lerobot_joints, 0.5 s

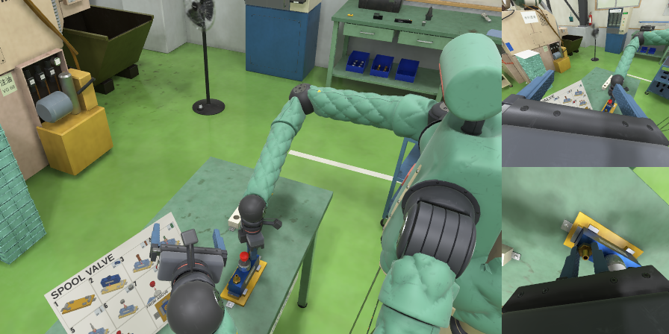R joints 79 22 -109 113 -109 73 -129, 571 64 80, 0 1 -100, -70 72 1, 23. L joints 3 46 41 131 -71 75 -37, 533 458 567, 59 -78 -19, -80 -54 -27, 110. Torso joints 827. Base. Camera 174 921 1169, 34 -72 -60, -90 -43 1
{"right_j1.pos": 79.3, "right_j2.pos": 22.4, "right_j3.pos": -109.2, "right_j4.pos": 113.1, "right_j5.pos": -109.3, "right_j6.pos": 72.5, "right_j7.pos": -128.8, "right_grip.pos": 21, "left_j1.pos": 2.8, "left_j2.pos": 46.0, "left_j3.pos": 40.9, "left_j4.pos": 131.0, "left_j5.pos": -70.6, "left_j6.pos": 75.0, "left_j7.pos": -37.4, "left_grip.pos": 100, "t1.pos": 827.1, "forward.pos": 0.0, "left.pos": 0.0, "turn_left.pos": 0.0}

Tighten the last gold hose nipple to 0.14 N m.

{"right_j1.pos": 73.8, "right_j2.pos": 23.9, "right_j3.pos": -103.2, "right_j4.pos": 113.2, "right_j5.pos": -112.3, "right_j6.pos": 77.9, "right_j7.pos": -79.1, "right_grip.pos": 18, "left_j1.pos": 2.8, "left_j2.pos": 46.0, "left_j3.pos": 40.9, "left_j4.pos": 131.0, "left_j5.pos": -70.6, "left_j6.pos": 74.9, "left_j7.pos": -37.4, "left_grip.pos": 100, "t1.pos": 827.1, "forward.pos": 0.0, "left.pos": 0.0, "turn_left.pos": 0.0}
